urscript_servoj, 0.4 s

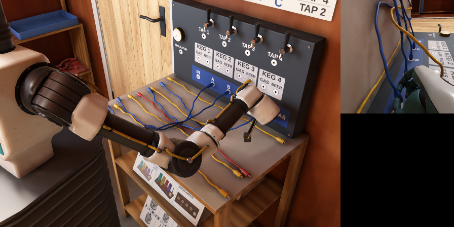R joints 37 33 71 68 -61 -109, 663 -414 60, 74 -19 -64, 25 97 0, 3, tips 17 34 106, 19 58 108, 6 45 63, -10 43 56, -22 42 51. Torso joints 287. Base. Camera -286 -721 754, 65 49 -58, 58 -81 -4
servoj([0.6528, 0.5749, 1.2427, 1.1901, -1.0700, -1.9027])
rq_move(248)
set_thumb([0.017, 0.034, 0.106])
set_index([0.019, 0.058, 0.108])
set_middle([0.006, 0.045, 0.063])
set_ring([-0.010, 0.043, 0.056])
set_little([-0.022, 0.042, 0.051])
set_torso([0.287])
set_base([0.000, 0.000, 0.0000])

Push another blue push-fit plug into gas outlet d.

servoj([0.6462, 0.5756, 1.2516, 1.1843, -1.0636, -1.8903])
rq_move(255)
set_thumb([0.019, 0.041, 0.103])
set_index([0.020, 0.050, 0.104])
set_middle([0.006, 0.046, 0.062])
set_ring([-0.011, 0.043, 0.056])
set_little([-0.021, 0.041, 0.052])
